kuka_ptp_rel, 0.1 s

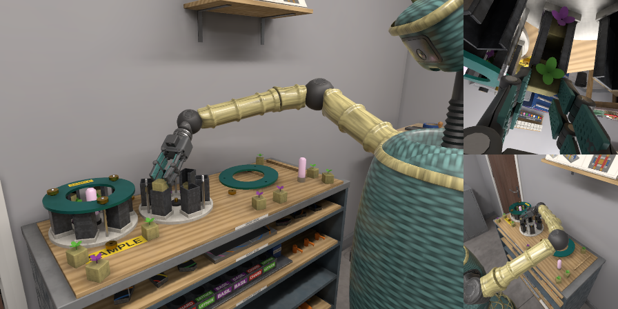R joints 115 32 64 91 -15 -54 -78, 756 67 1025, -22 78 -58, -96 -28 -2, 35. Torso joints 511. Base. Camera 46 690 1362, 56 -78 -28, -81 -59 0

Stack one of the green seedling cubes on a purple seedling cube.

PTP_REL {A1 -0.08, A2 -0.02, A3 0.03, A4 -0.01, A5 0.02, A6 0.06, A7 -0.07}
GRIP(47.2)
